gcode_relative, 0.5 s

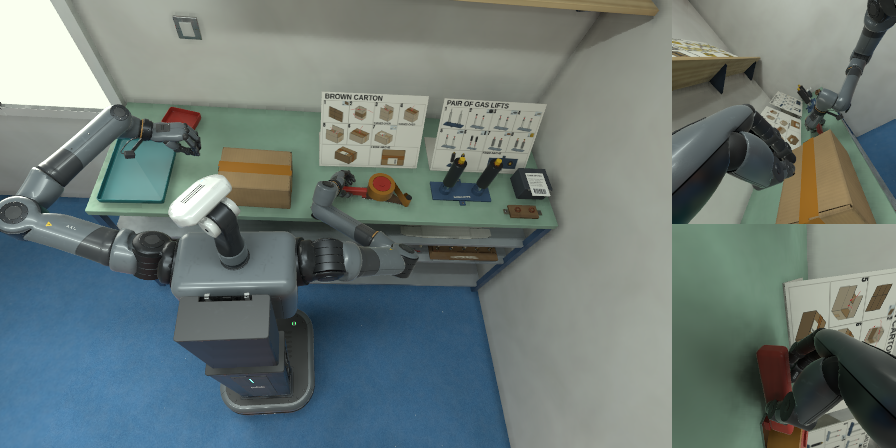R 518 -347 856, 10 -69 -71, 99 14 1, 35, tips 17 20 123, 26 72 125, 6 72 125, -15 71 121. L 485 183 1109, 6 -44 -89, -14 88 -45, 0, tips 17 -40 123, 24 -52 125, 6 -50 124, -13 -51 121. Base. Camera -320 -156 2044, 49 -10 -86, -5 -100 8

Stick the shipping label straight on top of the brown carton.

T1 G91 G1 X-1.4 Y-0.5 Z-0.3 A0.0 B0.0 C0.0 S34.5
T2 M100 (thumb) -0.9 -0.1 -0.1
